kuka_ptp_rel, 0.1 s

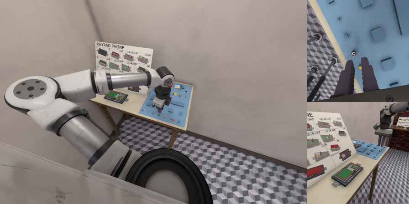R joints -80 109 87 133 75 79 -128, 583 71 60, 1 1 -100, 97 -24 1, 14. Torso joints 567. Camera 244 21 531, 62 17 -77, 27 -96 0

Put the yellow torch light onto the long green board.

PTP_REL {A1 0.82, A2 0.12, A3 0.46, A4 0.40, A5 -0.15, A6 -0.70, A7 -3.49}
